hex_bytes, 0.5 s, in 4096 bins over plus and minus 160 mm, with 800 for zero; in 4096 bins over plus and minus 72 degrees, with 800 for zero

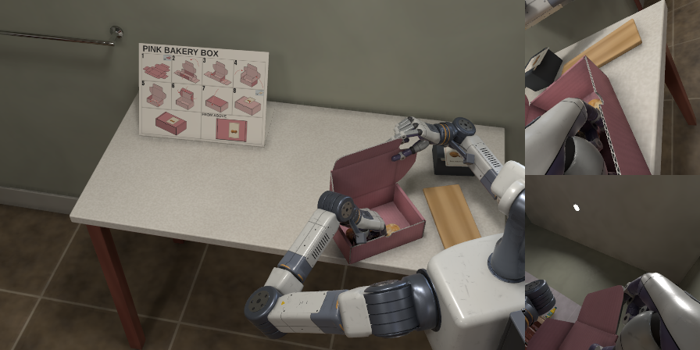R 284 1307 1343, -90 31 -31, -27 -95 -17, 34, tips 21 14 125, 14 81 126, 6 44 74, -10 40 66, -21 39 60. L 216 1522 1191, -2 100 0, -92 -2 -40, 29, tips 15 -16 124, 15 -77 125, 6 -43 74, -10 -40 66, -22 -39 60. Camera 1540, -4 72 69, 100 5 0

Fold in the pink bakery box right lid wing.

8F16DC8457C05B2528A437BA7EE7F28067E17FE800800800800800800800800800800801800800800800A4D8008008007F67EE803800800800800800800800800800
